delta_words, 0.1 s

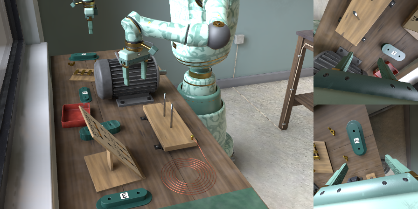R -371 552 1840, 0 100 1, -17 -1 99, 110. L -80 539 1145, 0 100 0, -73 0 -68, 73. Base. Camera 716, 0 49 87, 100 0 0

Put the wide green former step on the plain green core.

R left 1 down 2 near 1 L right 0 B500500500
